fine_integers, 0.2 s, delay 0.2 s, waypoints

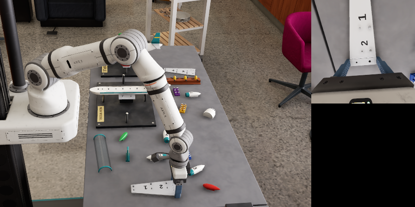R 542 -291 14, 0 0 -100, 1 100 0, 79. Base. Camera 288 -1293 1073, 13 82 -55, 99 -12 5
54197,-29134,1446,-95,-31375,-17,7891,0,0,0

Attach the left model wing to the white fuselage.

54273,-28790,3191,140,-31385,22,6916,-16,-8,10
